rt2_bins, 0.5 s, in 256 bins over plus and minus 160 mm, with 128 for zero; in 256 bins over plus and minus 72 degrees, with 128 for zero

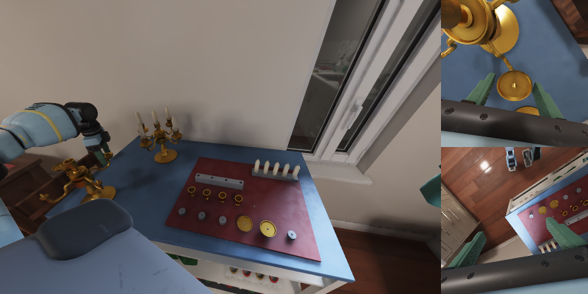R 335 -147 480, 0 0 -100, 0 100 0, 110. L 343 741 165, -3 0 -100, 60 80 -2, 69. Base. Head 30 36. Camera 164 44 590, 70 40 -59, 50 -87 0

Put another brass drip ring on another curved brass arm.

0 128 128 128 128 128 128 0 134 85 157 128 128 128 84 128 128 128 128 128
